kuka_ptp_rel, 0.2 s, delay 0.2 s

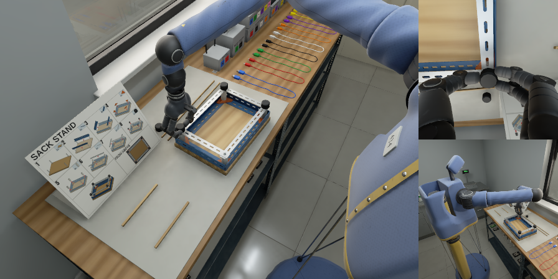R joints 91 41 -106 100 -75 -2 80, 763 -246 109, 0 0 -100, 36 93 0, 26, tips 0 -26 158, 15 21 160, -15 24 160. Torso joints 824. Base. Camera 370 443 987, 24 -59 -77, -94 -35 -2

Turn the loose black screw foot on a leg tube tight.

PTP_REL {A1 -1.68, A2 0.34, A3 2.52, A4 -0.12, A5 -1.53, A6 -0.97, A7 20.31}
GRIP(11.3)
